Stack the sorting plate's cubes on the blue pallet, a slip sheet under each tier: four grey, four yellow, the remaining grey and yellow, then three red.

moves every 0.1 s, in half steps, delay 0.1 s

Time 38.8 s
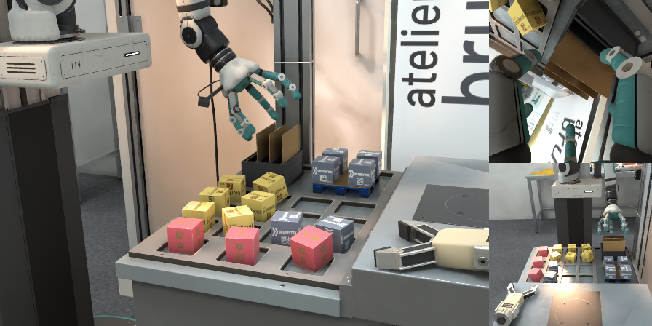C516 R512577590562574474558479579136t500424647i573476647m545562647r456561647l428477647e448433593

R499524498
R497514499
R497506499
R499500498
hold
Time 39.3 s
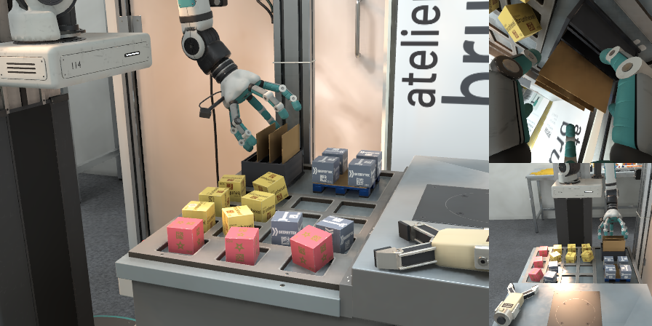C516 R513583590562574474558479579136t500424647i573476647m545562647r456561647l428477647e452437595

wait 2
Rt500507502m497496501
hold
Rt500507501m497496501
Rt500507501m497496501
Rm497496501
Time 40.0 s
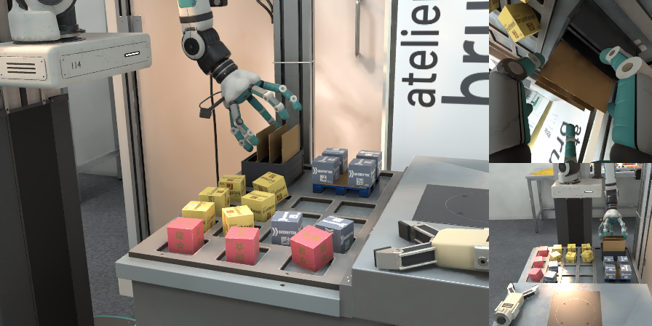C516 R513583590562574474558479579129t500431648i573476647m542558648r456561647l428477647e452437595

Rt500507501m497496501
Rt500507501
hold
hold
R497482499
R498462501
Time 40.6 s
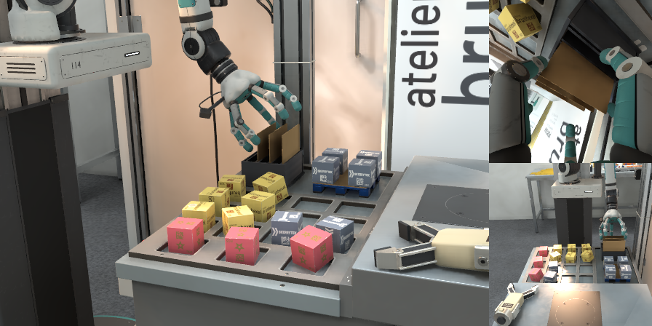C516 R513583590562574474558479579126t500435649i573476647m541559648r456561647l428477647e452437595

R498434501
R499416498
R506412494504502507500
R514416492505502513500
R522424490507500517500
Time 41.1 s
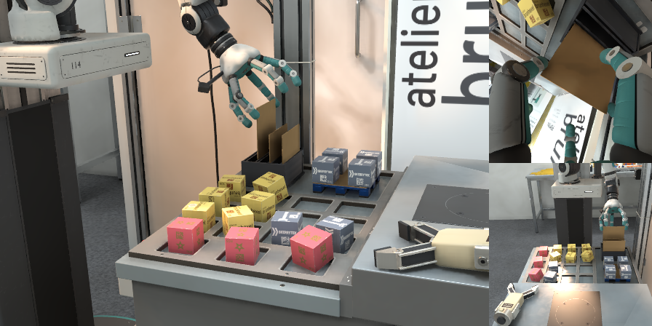C516 R513566590560576474559480578126t500435650i573476647m541559648r456561647l428477647e438425587

R532438487507500517500
R538450483506500515500
R542456481506500515500
R551474476507498517500
R563494469508498518500
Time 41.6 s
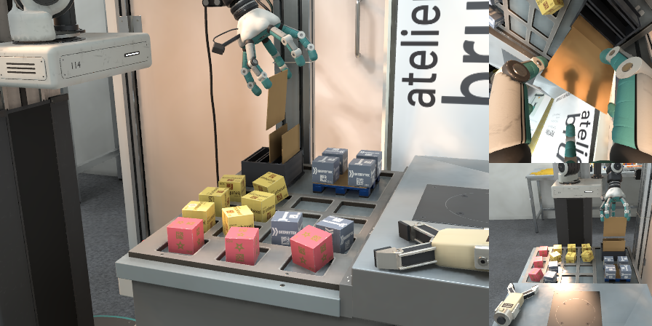C516 R520552587550584479561484577125t500435650i573476647m541559648r456561647l428477647e429419577

R573510466509500520500
R584524461510500522500
R589540459509500525500
R585558459509500525500
R573566466509500520500
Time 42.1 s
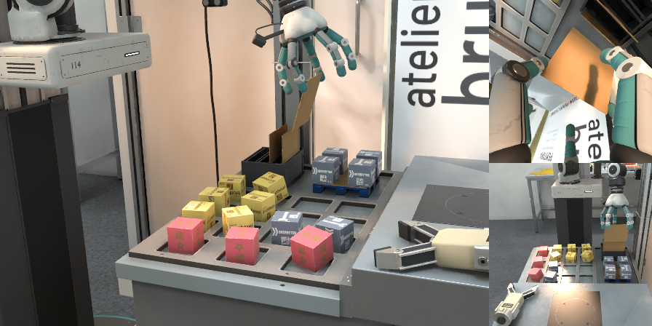C516 R541555577530595487564490576125t500435650i573476647m541559648r456561647l428477647e447428574

R546556476507500512500
R521538488
R504516495500498500500
R497504499
hold
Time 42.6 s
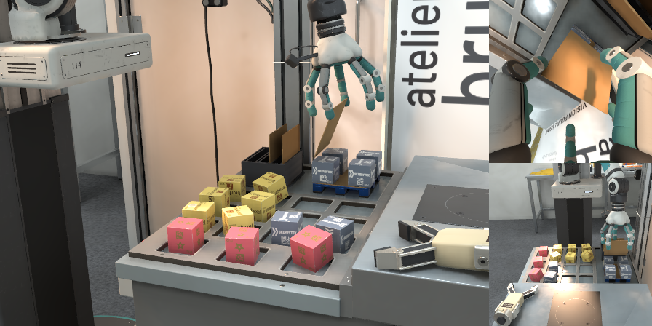C516 R553568572519598492565494576125t500435650i573476647m541559648r456561647l428477647e463440571

hold
R494502501
R492506502
R501508497502500503500
R516510491504500507500
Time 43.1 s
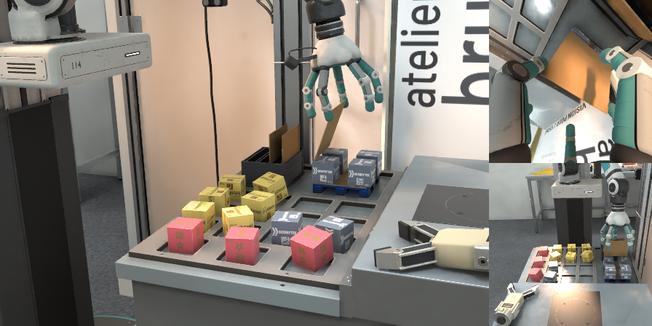C516 R552569573520598492565494576125t500435650i573476647m541559648r456561647l428477647e463441572

R536520482505500513500
R547530478507500517500
R552542478509500520500
R550552479510500522500
R540558482509500520500
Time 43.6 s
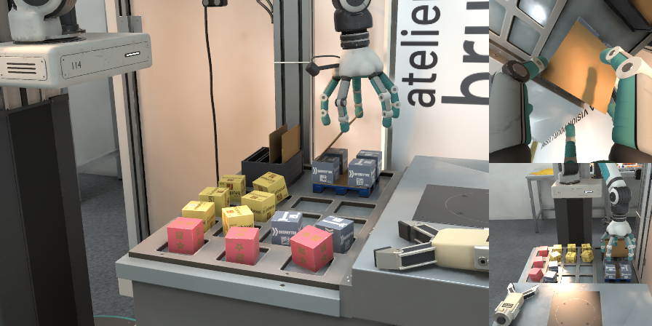C516 R560575569509600496565497576125t500435650i573476647m541559648r456561647l428477647e474454568

R531560485508500518500
R519554489507500517500
R510546494507500512500
R502524496
R499506498
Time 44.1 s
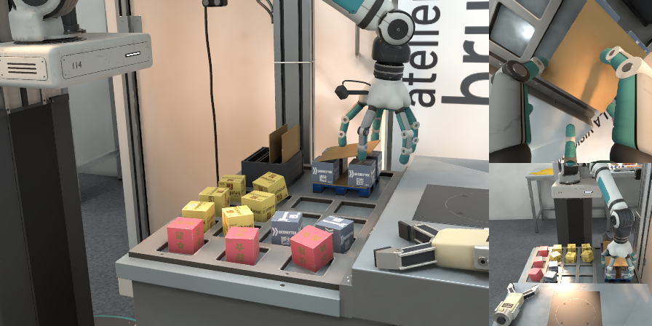C516 R569591566489599505565504576125t500435650i573476647m541559648r456561647l428477647e485480565

R497496499500500500500
hold
hold
R499504498t500503500m498496501
R499510498t500501500m499499500
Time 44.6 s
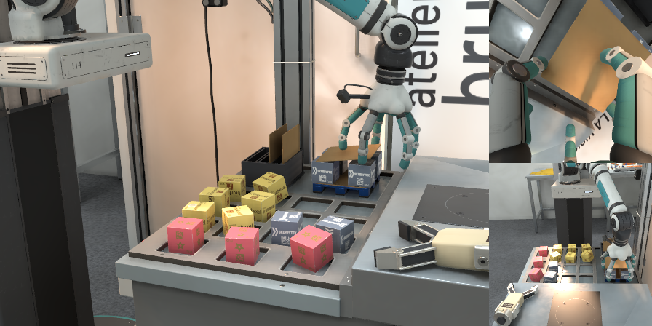C516 R569593565488599505565504576125t500435650i573476647m541559648r456561647l428477647e486482564

R499510498t500499500m500501500
R497504499i501500500r499501500l499500500
Rt500499500i502499500m501500500l498499500
R497494499t500499500m501501500r499502500
R497480499498500497500t500497500i504499500m502502500r498503500l496499500
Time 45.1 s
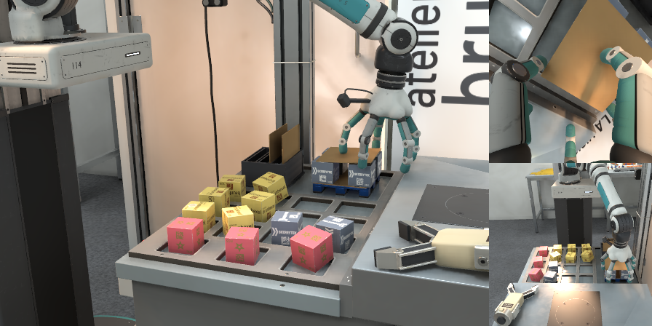C516 R569595565488599505565504576128t500434650i573476647m542561648r455562647l427477647e486484564

R496460500498500492500t500496500m503503500r498503500
R496444500495500487500t500491499m504504500
R496438500494500485500t500490498m503503499
R496458500t500491498m502502499
R496484500498500497500m502501499
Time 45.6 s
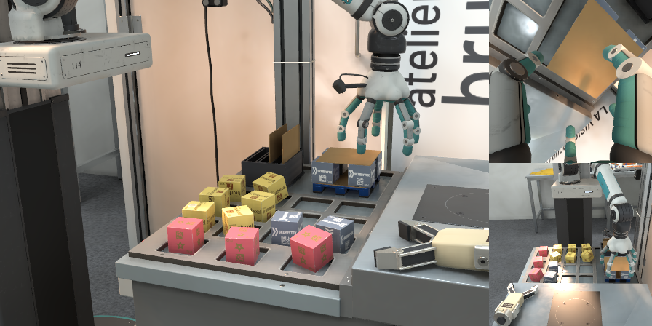C516 R569585565496600502565501576140t500425649i577475647m546564648r453565647l424476647e482471565

Rt500497499
Rt500498499m501500499
R496496498t500502499i499500499l501500499
R483498491502502499500t500506500i496501500m498497500r502497500l504501500
R464500481502504496500t500509500i493502500m496495500r504494500l507502500
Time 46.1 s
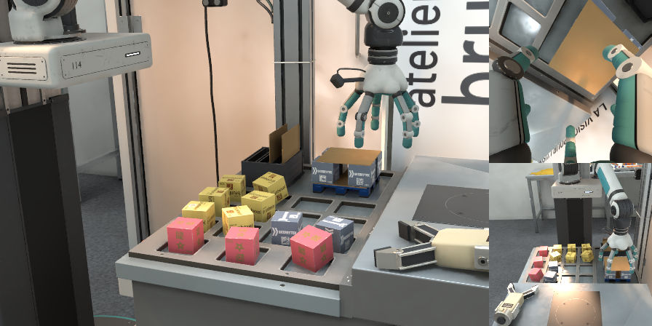C516 R569583565498600501565501576144t500420647i577475647m547565647r453565647l424476647e481469566

R435502466505506493500t500510500i491503500m494492500r506492500l509503500
R412504454508508491500i489504500m494491500r506491500l511503500
R397506448508508491500t500505500i489504500m494491500r506491500l511503500
R393508453508508491500t500504500i489504500m494491500r506491500l511503500
R389510462507508489500t500505500i489504500m493491500r507491500l511504500
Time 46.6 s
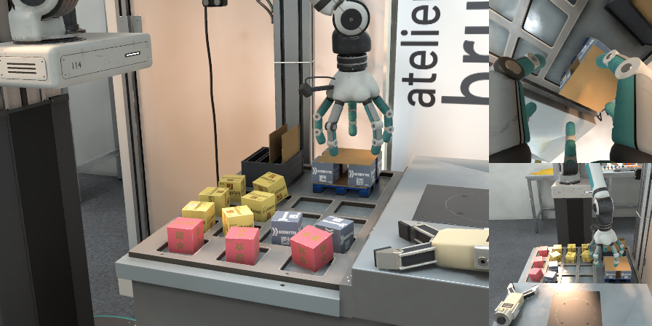C516 R551584556505600506569492572120t500432647i564479647m540555647r460555647l437479647e473453560

R385510471507510489500t500506500i489503500m493491500r507491500l511504500
R383508484508510491500t500507500i489503500m493491500r507491500l511504500
R387510491508508491500t500508500i489503500m493491500r507491500l511504500
R402514494508508493500t500508500i489504500m493490500r507491500l511503500
R419518495506506494500t500509500i495502500m497496500r503496500l505501500
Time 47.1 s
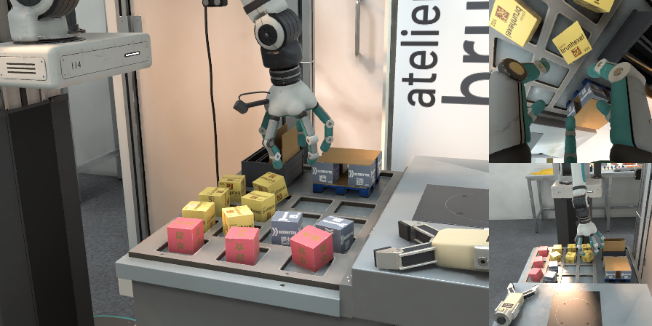C516 R522587551516598513573479565092t500441647i548484647m530542647r470542647l453485647e460439553

R432520497506504494500t500510500i495502500m497496500r503495500l504501500
R453526499502504496500t500511500m498497500
R479530500t500502499i495501499m497495499r503495499l505502499
R494524501t500504499i490503498m494491498r506492498l509503498
Rt500503500i499500500m500499500r501500500l500501500
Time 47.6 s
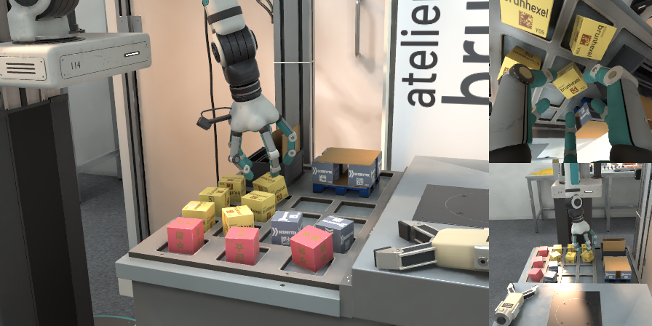C516 R508593550521597516575474561072t500455647i541487647m525535647r474535647l459486647e459438550

Rt500503500i499501500m499499500r501499500l501501500
R497498499502500499500t500502501i505499501m502504501r498504501l496499501
R497498499r498502500
hold
R498500501t500502500i499500500m499499500r501498500l501500500
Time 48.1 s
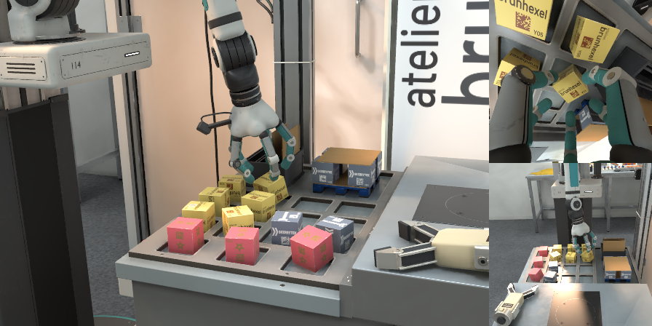C516 R508595550521596516575473561066t500458647i539488646m524533647r476533647l461488646e459439550

R503510505501500502500t500505500i496501500m497496500r503496500l505501500
R507522508t500506500
R508528507503500501500t500506500i496501500m497496500r503496500l505501500
R506526506t500506500i496501500m497496500r503496500l505502500
R502518503t500506500i496501500m497496500r503496500l505502500
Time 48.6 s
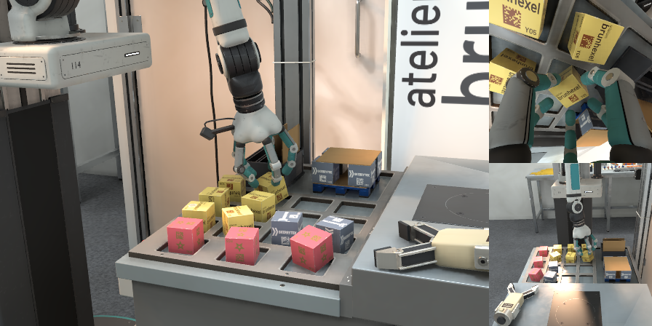C516 R509599552520596517575474560057t500464647i536488646m521530647r478530647l465489647e463443550

R501510502t500506500i496501500m497496500r503496500l505502500
R500504500t500501499i496501500m500499500r499500500l500499500
R498504501t500500499i496501500l499499500
Ri496501500
Ri496502500
